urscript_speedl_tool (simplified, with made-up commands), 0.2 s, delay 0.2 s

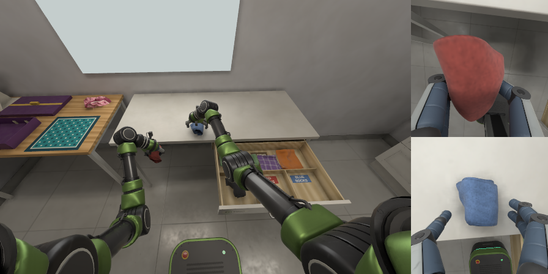R -55 665 678, -1 93 36, 100 0 2, 104, tips 0 -61 145, 12 60 147, -12 60 146. L -282 684 463, -1 98 22, 100 0 5, 15, tips 0 15 144, 12 -16 146, -12 -17 146. Base. Head -3 49. Camera 1526, 0 75 66, 100 0 0

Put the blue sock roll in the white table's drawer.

right: speedl(in_tool([0.000, 0.000, 0.062, 0.00, 0.00, 0.00]), a=5)
right: rq_move(62)
right: set_thumb([0.000, 0.000, 0.000])
right: set_index([0.000, 0.000, 0.000])
right: set_middle([0.000, -0.007, -0.002])
left: speedl(in_tool([0.000, 0.000, 0.000, 0.00, 0.00, 0.00]), a=5)
left: rq_move(254)
left: set_thumb([0.000, 0.000, 0.000])
left: set_index([0.000, 0.000, 0.000])
left: set_middle([0.000, 0.000, 0.000])
set_base([0.000, 0.000, 0.00])
set_head([0.00, 0.00])
